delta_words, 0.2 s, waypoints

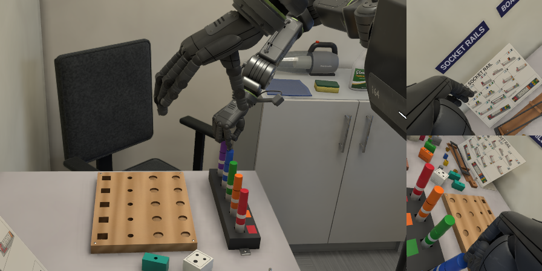R 105 571 1126, -1 100 0, -74 -1 -67, 0, tips 17 37 68, 15 37 103, 5 36 63, -8 34 56, -19 33 50. L 17 233 577, 0 100 0, 99 0 13, 81, tips 13 10 103, 18 -89 104, 3 -90 105, -11 -90 102, -24 -88 86. Base. Camera 720, 3 43 90, 100 -7 0

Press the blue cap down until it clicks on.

R right 1 down 13 away 1 tipaway 0t500500500i499504501m500500500r500500500l500500500 L right 1 B500500500
